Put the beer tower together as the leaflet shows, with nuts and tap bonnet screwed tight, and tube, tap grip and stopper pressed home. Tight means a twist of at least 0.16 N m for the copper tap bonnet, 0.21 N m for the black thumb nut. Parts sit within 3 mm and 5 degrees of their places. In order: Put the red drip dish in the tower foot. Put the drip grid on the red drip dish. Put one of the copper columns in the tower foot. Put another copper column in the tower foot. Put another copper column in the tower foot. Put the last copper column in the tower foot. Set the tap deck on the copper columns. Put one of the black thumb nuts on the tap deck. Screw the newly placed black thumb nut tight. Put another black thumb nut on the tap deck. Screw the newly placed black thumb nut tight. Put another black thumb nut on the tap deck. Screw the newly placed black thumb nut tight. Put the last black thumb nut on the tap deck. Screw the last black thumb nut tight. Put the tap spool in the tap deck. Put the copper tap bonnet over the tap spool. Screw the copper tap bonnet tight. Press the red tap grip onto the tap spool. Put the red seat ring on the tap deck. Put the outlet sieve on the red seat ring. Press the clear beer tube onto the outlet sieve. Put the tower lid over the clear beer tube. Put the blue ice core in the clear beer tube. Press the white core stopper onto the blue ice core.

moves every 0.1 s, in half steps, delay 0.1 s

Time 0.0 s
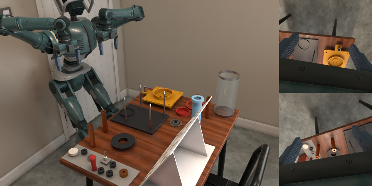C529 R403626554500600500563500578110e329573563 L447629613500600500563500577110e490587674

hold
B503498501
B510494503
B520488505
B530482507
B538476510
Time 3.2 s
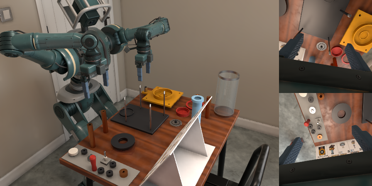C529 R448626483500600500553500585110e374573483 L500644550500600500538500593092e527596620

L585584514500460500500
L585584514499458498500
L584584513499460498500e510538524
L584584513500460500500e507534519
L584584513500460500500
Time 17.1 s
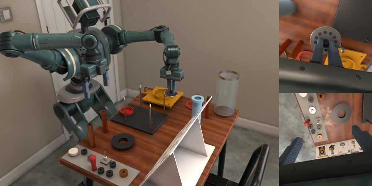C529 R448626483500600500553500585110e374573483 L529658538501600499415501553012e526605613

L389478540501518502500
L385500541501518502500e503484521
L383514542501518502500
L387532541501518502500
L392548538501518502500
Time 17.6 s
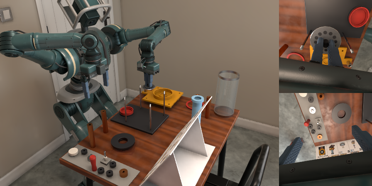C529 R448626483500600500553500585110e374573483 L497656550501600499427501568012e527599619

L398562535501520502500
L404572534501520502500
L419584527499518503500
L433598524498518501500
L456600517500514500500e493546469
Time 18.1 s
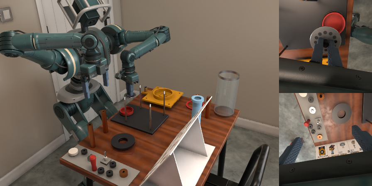C529 R448626483500600500553500585110e374573483 L476674557500600499438500579012e527606614

L475592508
L488574503
L497554502
L501526502
hold
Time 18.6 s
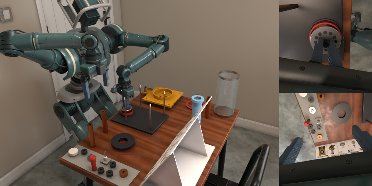C529 R448626483500600500553500585110e374572483 L471694559500600499442500581012e525618608

L500500500500502500500
hold
L500498500500500500500
L500500500
L502504499
L503508498
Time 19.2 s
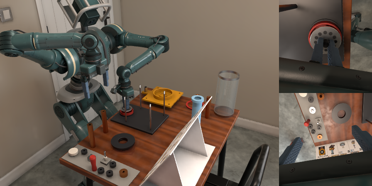C529 R448626483500600500553500585110e374572483 L471694559500600499442500582012e525618608

L502510499
L500512500
L500514500
L500514500
hold
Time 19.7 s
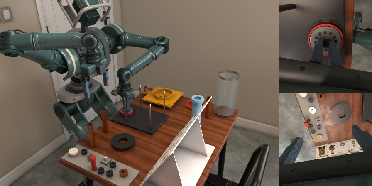C529 R448626483500600500553500585110e374572483 L471697559500600499442500581012e525620608

L500504500
hold
hold
L500500500500500500517
hold
hold
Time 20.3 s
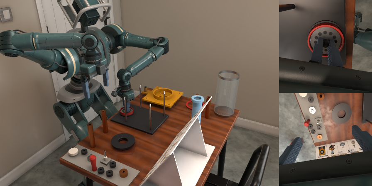C529 R448626483500600500553500585110e374572483 L471698559500600500442500581017e525620607

hold
hold
hold
L500474500
L500444500
L504414500
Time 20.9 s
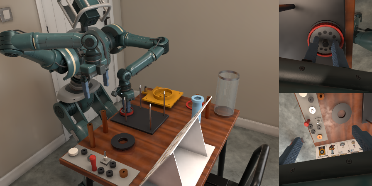C529 R448626483500600500553500585110e374572483 L471694559500600499442500581029e525617608

L512398497499496503512
L531390493496478505500
L554394489493460509500
L580414485490450511500
L601434482488448512500
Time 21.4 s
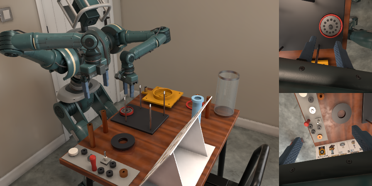C529 R448626483500600500553500585110e374572483 L477670558497600496431501572041e528606617

L613456479487450510500e513488576
L619470478486450508500
L624480478485450506500
L627486478486450504500
L627492478485450502500
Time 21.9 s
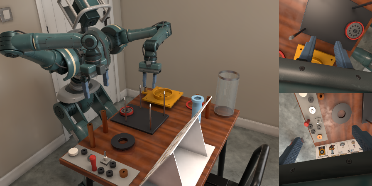C529 R448626483500600500553500585110e374573483 L510658552493598480404499529041e531605637

L629496479484448500500
L628502480484450500500
L629506479485450498500
L629510479485450495500
L628514480485450495500e501510486
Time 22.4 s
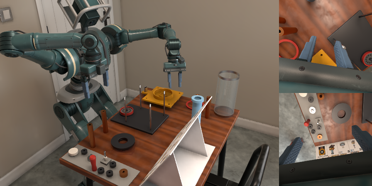C529 R448626483500600500553500585110e374573483 L545658546505594466401500483041e532609639

L629518482484450493500e500506477
L627518483486450492500e499514468
L618524491488452491500e498516469
L599530499489458493500e498518473
L569534506491470493500
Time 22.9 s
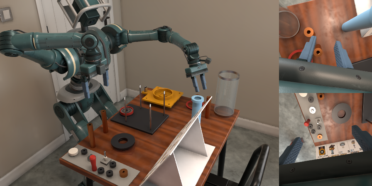C529 R448626483500600500553500585110e374572483 L574662543524589462416499445041e532611634

L536530506494482494500
L514520503497490495500
hold
L499502498
hold
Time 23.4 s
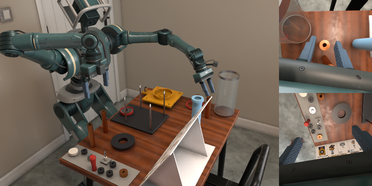C529 R448626483500600500553500585110e374573483 L585668544534586462427499432041e532615632

L499504498
L499516498
L498532497503500501500
L499540498
L499542498
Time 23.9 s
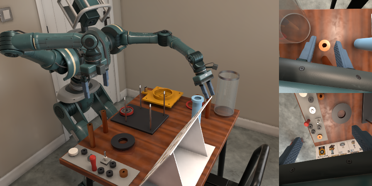C529 R448626483500600500553500585110e374573483 L584674544534587463426500432041e532617631

L501538502
L500530500
L500518500
hold
L500500500
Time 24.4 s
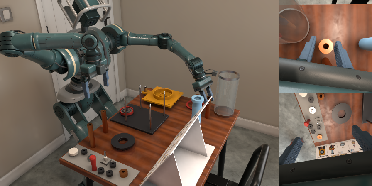C529 R448626483500600500553500585110e374573483 L584680544534587463427500432041e531620630

L500500500500500500472
hold
hold
hold
hold
hold
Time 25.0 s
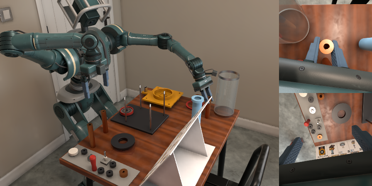C529 R448626483500600500553500585110e374573483 L584680544534587463427500432025e531621630

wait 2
L495482496
L485464490
L458450481499504498500
L431450474499508498500
L411448467500518500500
L402446465501528502500
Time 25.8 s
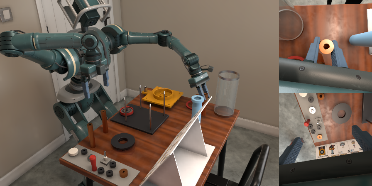C529 R448626483500600500553500585110e374573483 L574670539533586462424500435025e532614632

L399444463498534501500
L400444462498536501500
L401444463500536500500
L400440462500536500500e494468482
L400440464500534500500e492466479
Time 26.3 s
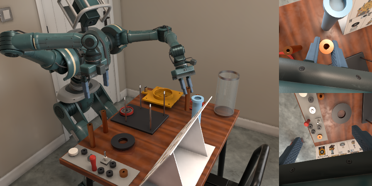C529 R449626483500600500553500585110e374573483 L547656530520586453408500462025e531607630

L401440466500534500500
L401440466501534502500
L402436465498536501500
L403436467498536501500
L405440470500534500500
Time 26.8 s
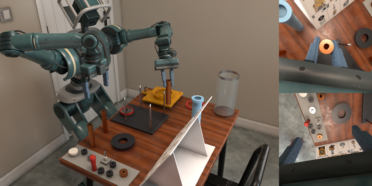C529 R448626483500600500553500585110e374573483 L521640521504586449400500492025e528600622

L411452472500530500500
L425472475500526500500
L453500484500520500500
L480522493500512500500
L497524499
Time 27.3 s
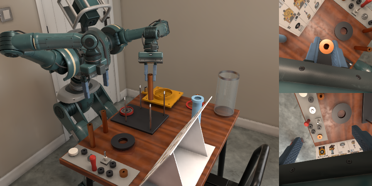C529 R448626483500600500553500585110e374573483 L503633515493586450401501516025e525599614

L500510500498502501500
hold
hold
L503504501
L503508501503500501500
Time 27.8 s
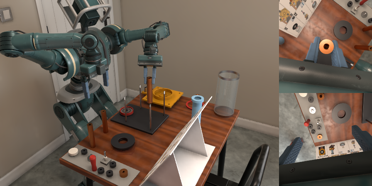C529 R448626483500600500553500585110e374573483 L503635515491586450402500518025e526600615

L502512499
L500512500
L500516500
L500518500
L500518500
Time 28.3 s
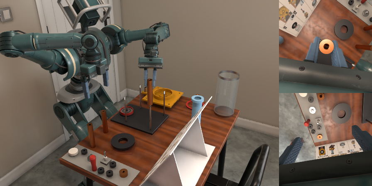C529 R448626483500600500553500585110e374573483 L503638515491587451402500518025e526601614

L500516500
L501510502
hold
hold
hold
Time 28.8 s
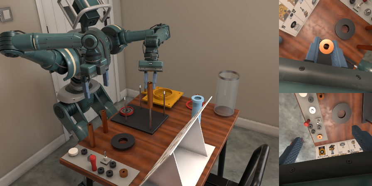C529 R448626483500600500553500585110e374573483 L503642515491587451402500518025e526603615

L500522500
L500548500
L500578500
L500592500e505538501
L500598500e503542498
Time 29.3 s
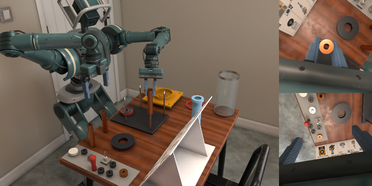C529 R448626483500600500553500585110e374573483 L503656515491587451402500518025e527609615

L498596501e503542501
L498578501
L500560500
L501540502
L501526502
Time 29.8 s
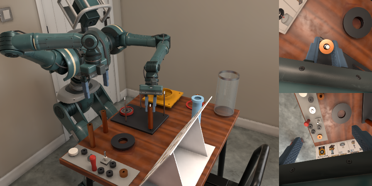C529 R448626483500600500553500585110e374573483 L503674515491587451402500518025e528617614

hold
L500504500
hold
hold
L500500500500500500516
hold
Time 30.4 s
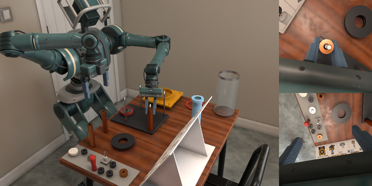C529 R448626483500600500553500585110e374573483 L503677515491587451402500518025e527619614

hold
hold
hold
hold
R499518517501498502460 L500478500
R498540536502496503460 L501452502
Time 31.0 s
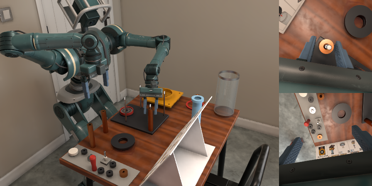C529 R448626483500600500552500585110e374573483 L503676515491587451402500517041e527619614

R496562556504492507460 L508430505
R493574567506488510500 L521424511
R494582576508484514500 L548442525
R495588582508482514460 L577466540
R495590585508482514460 L594482549
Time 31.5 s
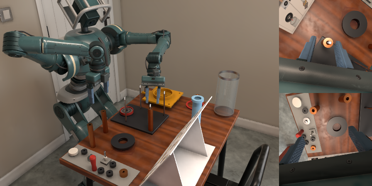C529 R447644500491599504543501590088e383572481 L510661518491587451402500517041e530612621

R492586581508484514460 L599486553
R492580572508486514467e586518484 L599488553
R494572564505486513500e581542473 L602488554
R497556546505490509500e562538479 L601490552
R497542527503494505500e544522492 L599490553
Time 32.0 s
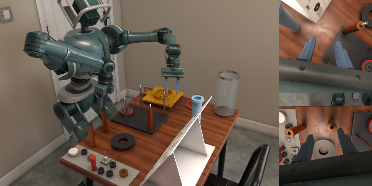C529 R445665519477597507530500595043e404576478 L536657532491586450402500518041e532614635

R498522513 L600490555
L598490551
L589492547
L573494540
L555496530
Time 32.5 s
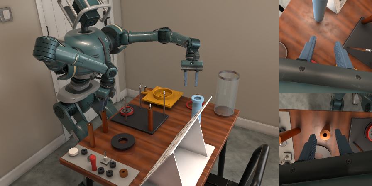C529 R444669521476597508529500596041e407577478 L561654546491586450402500518041e532615640

L537496520
L518498508
hold
hold
L500500500
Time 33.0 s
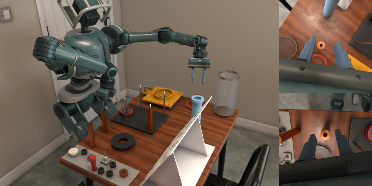C529 R444669521476597508529500596041e407577478 L568654549491586450402500517041e532615639

R500502500
R499516498500498500500
R497532495
R498540497
R499540498
R500538500
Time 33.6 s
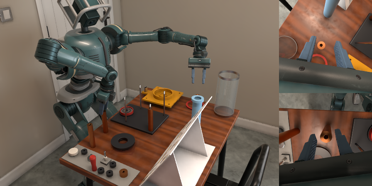C529 R444676521476597508528500596041e411580477 L568654549491586451402500517041e532615639

R500530500
R500518500
hold
hold
R500500500500500500472
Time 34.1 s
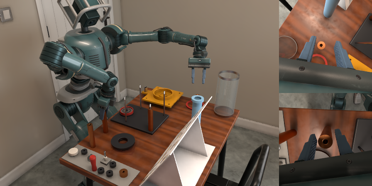C529 R444681521476597508528500596041e413582477 L568654549491586451402500517041e532615639

hold
hold
hold
hold
hold
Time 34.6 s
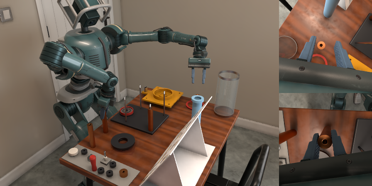C529 R444681521476597508528500596025e413582477 L568654549491586451402500517041e532615639

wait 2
R502474499
R502448499
R501442502
R498452501
R500474500
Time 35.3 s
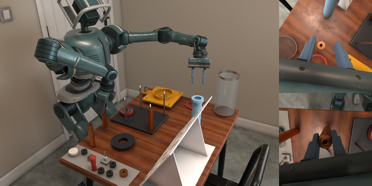C529 R444671521476597507528500596025e407578478 L568654549491586450402500517041e532615639

R500492500
hold
hold
R500496500 L500496500
R500488500e500488500 L500488500e500484500
R500474500e502474499 L500476500e500470500
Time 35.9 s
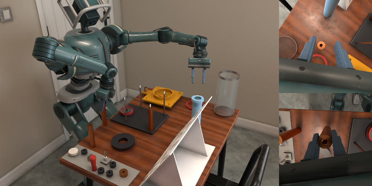C529 R444669520475597508528500596025e406577478 L568653549491586451402500517041e532614639

R500462500e502462499 L500464500e500460500
R500454500e498456501 L500456500e500456500
R500444500e494452501 L500446500e499452498
R500444500e494452501 L500444500e499450498
R500452500e498454501 L500452500e500454500
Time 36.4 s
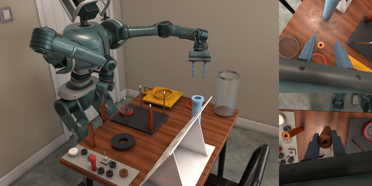C529 R444657520476597507528500596025e406565478 L568641549491586450402500517041e532601639

R500460500e503458501 L500460500e500458500
R501458502e503458501 L500460500e500458500
R500456500e500458500 L498458501e500458500
R500456500e500458500 L498456501e500458500
R500458500e500458500 L500458500e500458500
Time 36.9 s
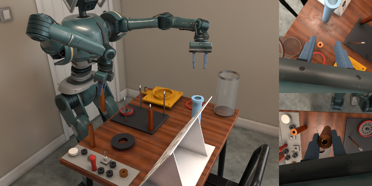C529 R444646521475597507528500596025e406554478 L568630549491586451402500517041e532590639

R500460500e503458501 L500460500e500458500
R500460500e503458501 L500460500e500458500
R500456500e500456500 L500456500e500456500
R500456500e500456500 L500456500e500456500
R500458500e502456499 L500458500e500458500
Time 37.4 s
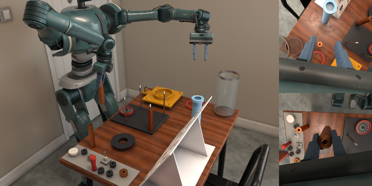C529 R444635521475597507528500596025e406542478 L568618549491586451402500517041e532579639

R500466500e506458499 L500468500e500460500
R500478500e506472499 L500480500e500472500
R500490500
hold
hold
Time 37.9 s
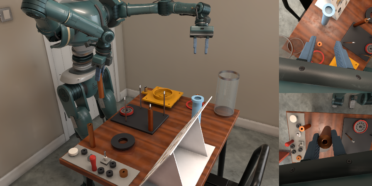C529 R444629521475597508528500596025e407536478 L568613549491587451402500517041e532573639

hold
hold
hold
Re494526485
Re487552470
